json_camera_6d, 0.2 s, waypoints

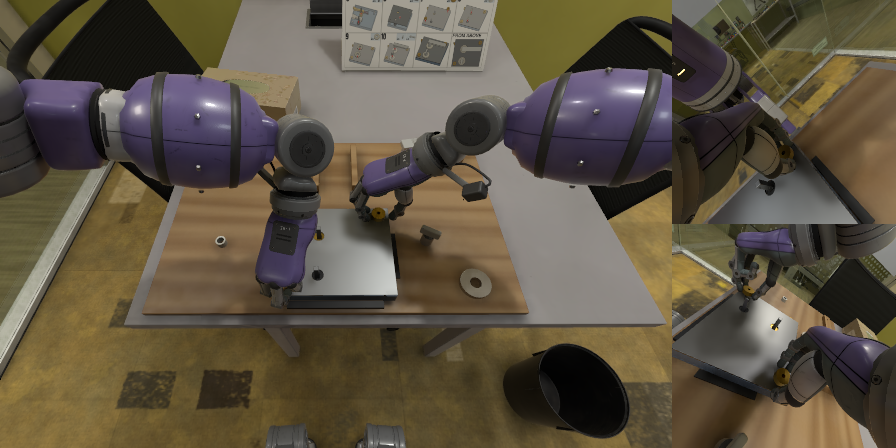R 80 -20 545, 1 53 85, -99 -9 7, 33, tips 15 23 124, 24 71 125, 6 71 125, -10 40 66. L -82 89 477, 0 53 85, 23 -83 51, 19, tips 16 -30 125, 24 -63 125, 6 -64 125, -10 -42 57. Base. Head 0 58. Camera 1246, 0 -53 -85
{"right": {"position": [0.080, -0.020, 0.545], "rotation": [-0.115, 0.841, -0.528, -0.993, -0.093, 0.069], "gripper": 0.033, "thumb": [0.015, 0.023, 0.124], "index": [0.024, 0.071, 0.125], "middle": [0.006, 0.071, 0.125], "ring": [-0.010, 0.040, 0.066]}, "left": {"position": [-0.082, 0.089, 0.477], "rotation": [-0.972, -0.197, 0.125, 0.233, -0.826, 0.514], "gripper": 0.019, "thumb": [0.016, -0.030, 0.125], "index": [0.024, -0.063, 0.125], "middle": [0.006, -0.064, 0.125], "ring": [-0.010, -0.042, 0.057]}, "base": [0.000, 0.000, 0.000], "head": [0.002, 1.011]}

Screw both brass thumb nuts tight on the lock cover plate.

{"right": {"position": [0.080, -0.020, 0.545], "rotation": [0.291, 0.811, -0.508, -0.957, 0.247, -0.154], "gripper": 0.033, "thumb": [0.015, 0.023, 0.124], "index": [0.024, 0.070, 0.125], "middle": [0.006, 0.071, 0.125], "ring": [-0.010, 0.040, 0.065]}, "left": {"position": [-0.081, 0.090, 0.476], "rotation": [-0.794, -0.515, 0.324, 0.609, -0.674, 0.419], "gripper": 0.004, "thumb": [0.015, -0.042, 0.122], "index": [0.023, -0.058, 0.124], "middle": [0.006, -0.059, 0.123], "ring": [-0.010, -0.043, 0.056]}, "base": [0.000, 0.000, 0.000], "head": [0.002, 1.010]}
